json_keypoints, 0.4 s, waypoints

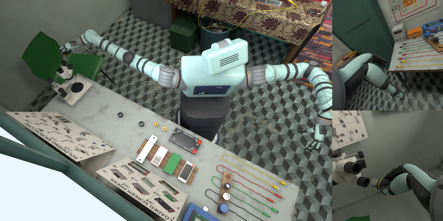R -171 -906 290, 1 -75 -66, 57 -53 62, 25, tips 14 23 107, 18 61 107, 4 60 108. L 403 434 229, 5 -31 -95, -99 -10 -3, 81, tips 13 10 103, 18 -89 104, 3 -90 105. Base. Camera 711 -192 1159, -46 -6 -89, -2 100 -5
{"right": {"points": [-173.0, -816.3, 369.2, -184.2, -894.5, 276.2, -158.6, -918.3, 303.8], "thumb": [14.3, 23.1, 106.7], "index": [18.1, 60.6, 106.8], "middle": [3.6, 59.9, 107.6]}, "left": {"points": [396.2, 471.7, 343.3, 352.7, 429.6, 228.2, 452.8, 439.4, 230.7], "thumb": [12.7, 10.3, 103.3], "index": [17.8, -89.0, 104.3], "middle": [3.4, -89.5, 105.2]}, "base": [0.0, 0.0, 0.000]}

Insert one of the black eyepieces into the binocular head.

{"right": {"points": [-166.3, -828.2, 355.2, -175.5, -910.2, 266.8, -159.0, -926.5, 285.2], "thumb": [15.1, 51.1, 97.6], "index": [17.3, 48.4, 104.2], "middle": [4.2, 46.6, 103.2]}, "left": {"points": [397.0, 472.4, 343.0, 353.8, 430.7, 227.6, 453.9, 440.2, 230.5]}, "base": [0.0, 0.1, 0.000]}
